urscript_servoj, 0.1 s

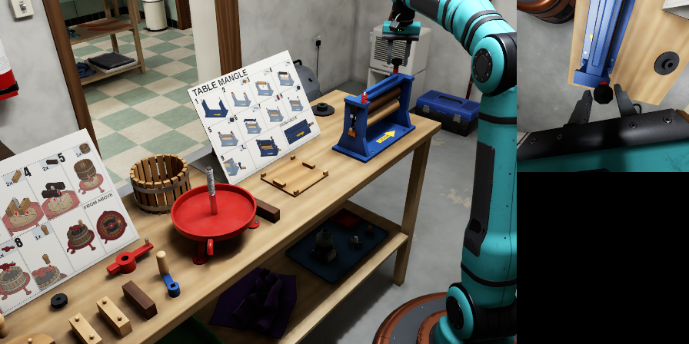R joints 38 9 82 0 89 24, 609 -422 230, 0 -1 -100, 88 48 0, 41. Base. Camera -119 894 765, 61 -57 -55, -70 -71 -4
servoj([0.6551, 0.1586, 1.4267, -0.0051, 1.5490, 0.4155])
rq_move(161)
set_base([0.000, 0.000, 0.0000])

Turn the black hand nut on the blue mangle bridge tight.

servoj([0.6565, 0.1582, 1.4264, -0.0013, 1.5487, -0.2057])
set_base([0.000, 0.000, -0.0001])
